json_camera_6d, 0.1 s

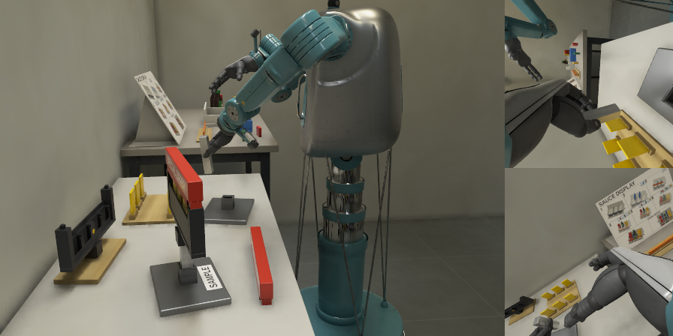R -88 -280 1483, -34 68 -65, -79 17 59, 96, tips 15 -12 123, 21 106 124, 4 106 125. L -125 -45 1289, -67 66 35, -17 32 -93, 17, tips 16 -32 124, 21 -64 125, 4 -64 125. Base. Camera 1216, -1 -97 -26
{"right": {"position": [-0.088, -0.280, 1.483], "rotation": [-0.514, -0.714, -0.476, -0.788, 0.173, 0.591], "gripper": 0.096, "thumb": [0.015, -0.012, 0.123], "index": [0.021, 0.106, 0.124], "middle": [0.004, 0.106, 0.125]}, "left": {"position": [-0.125, -0.045, 1.289], "rotation": [0.723, 0.684, 0.097, -0.174, 0.316, -0.933], "gripper": 0.017, "thumb": [0.016, -0.032, 0.124], "index": [0.021, -0.064, 0.125], "middle": [0.004, -0.064, 0.125]}, "base": [0.000, 0.000, 0.000]}

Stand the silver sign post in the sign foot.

{"right": {"position": [-0.088, -0.280, 1.483], "rotation": [-0.514, -0.714, -0.476, -0.787, 0.173, 0.592], "gripper": 0.096, "thumb": [0.015, -0.012, 0.123], "index": [0.021, 0.106, 0.124], "middle": [0.004, 0.106, 0.125]}, "left": {"position": [-0.094, -0.028, 1.267], "rotation": [0.699, 0.708, 0.100, -0.162, 0.294, -0.942], "gripper": 0.002, "thumb": [0.017, -0.046, 0.120], "index": [0.021, -0.055, 0.122], "middle": [0.004, -0.058, 0.123]}, "base": [0.000, 0.000, 0.000]}
